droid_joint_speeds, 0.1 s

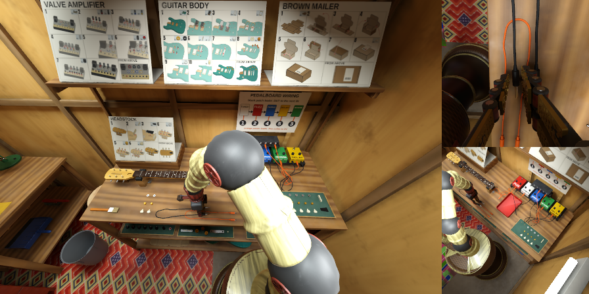R joints -35 15 28 112 -1 25 128, 407 261 50, 0 -1 -100, 100 -4 0, 21. Torso joints 246. Base. Camera 57 188 900, 70 -8 -71, -11 -99 0

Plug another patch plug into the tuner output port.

[0.00, 0.11, 0.07, -0.05, 0.00, -0.13, 0.00, 0.84, 0.000, 0.000, 0.000, 0.00]
